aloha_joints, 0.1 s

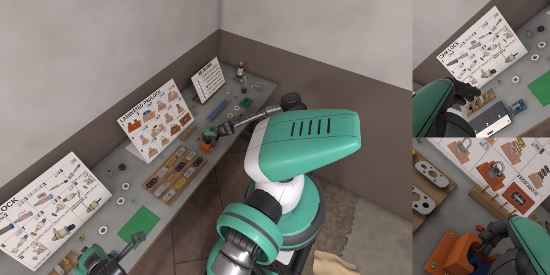R joints 70 69 -91 115 30 -53 69, 497 -260 29, 5 -4 -100, 100 -1 5, 38, tips 15 19 124, 24 73 125, 7 72 125, -10 43 56, -22 42 51. L joints -1 67 63 114 81 -111 3, 328 498 381, 0 0 -100, -100 0 0, 96, tips 15 12 123, 21 -106 124, 4 -106 125, -13 -107 122, -28 -104 102. Torso joints 253. Base. Camera 12 466 1127, 36 -52 -77, -82 -57 0
[-0.023, 1.168, 1.106, 1.986, 1.413, -1.934, 0.052, 1.00, 0.015, 0.012, 0.123, 0.021, -0.106, 0.124, 0.004, -0.106, 0.125, -0.013, -0.107, 0.122, -0.028, -0.104, 0.102, 1.225, 1.197, -1.580, 2.006, 0.522, -0.919, 1.199, 0.40, 0.015, 0.019, 0.124, 0.024, 0.073, 0.125, 0.007, 0.072, 0.125, -0.010, 0.043, 0.056, -0.022, 0.042, 0.051, 0.253, 0.000, 0.000, 0.000]

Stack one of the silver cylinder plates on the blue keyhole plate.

[-0.023, 1.167, 1.107, 1.986, 1.413, -1.935, 0.052, 1.00, 0.015, 0.012, 0.123, 0.021, -0.106, 0.124, 0.004, -0.106, 0.125, -0.013, -0.107, 0.122, -0.028, -0.104, 0.102, 1.232, 1.203, -1.575, 2.016, 0.534, -0.929, 1.192, 0.39, 0.015, 0.020, 0.124, 0.024, 0.073, 0.125, 0.007, 0.073, 0.125, -0.010, 0.042, 0.060, -0.022, 0.041, 0.054, 0.253, 0.000, 0.000, 0.000]
